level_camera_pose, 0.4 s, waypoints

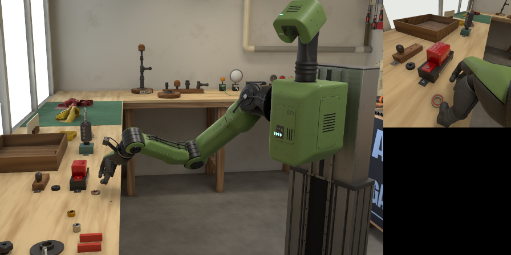R -316 523 1426, -43 89 -14, -31 0 95, 32, tips 15 14 108, 15 79 110, 6 44 75, -10 40 67. Base. Camera 565, 0 22 98, 100 -1 0
R421631607457589486469500595032t500500500i500500500m500500500r500500500 B500500500

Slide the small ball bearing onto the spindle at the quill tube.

R417640604459589481458500591029t500504499i500497499m500500499r500500498
